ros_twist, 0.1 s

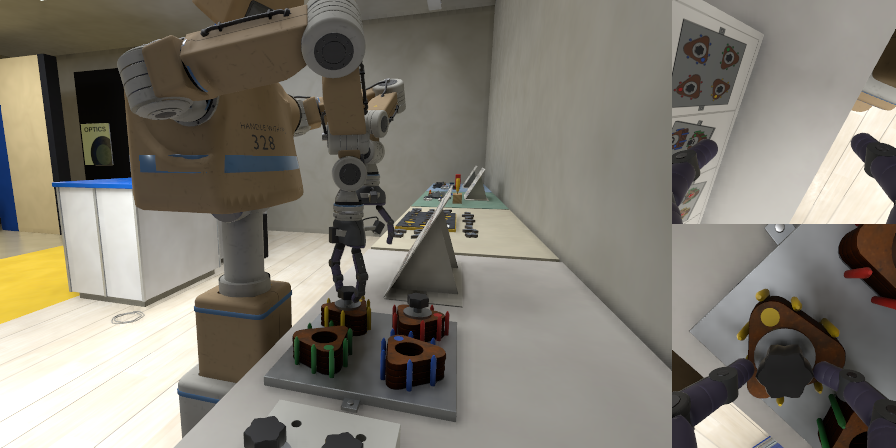R 294 -95 89, -1 0 -100, 72 -69 0, 45, tips 0 -31 146, 0 30 147. L 277 185 135, 0 0 -100, -92 -40 0, 102, tips 0 60 146, 0 -59 147. Base. Camera 484 -810 352, -28 94 -17, 96 29 0

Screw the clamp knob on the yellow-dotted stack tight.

right_twist: {linear: {x: 0.000, y: -0.002, z: -0.004}, angular: {x: -0.02, y: 0.00, z: 1.08}}
right_gripper: {position: 0.019}
right_thumb: {thumb_x: 0.000, thumb_y: 0.000, thumb_z: 0.000}
right_index: {index_x: 0.000, index_y: 0.017, index_z: 0.000}
left_twist: {linear: {x: 0.000, y: 0.000, z: 0.000}, angular: {x: 0.00, y: 0.00, z: 0.00}}
left_gripper: {position: 0.102}
left_thumb: {thumb_x: 0.000, thumb_y: 0.000, thumb_z: 0.000}
left_index: {index_x: 0.000, index_y: 0.000, index_z: 0.000}
cmd_vel: {linear: {x: 0.000, y: 0.000}, angular: {z: 0.00}}
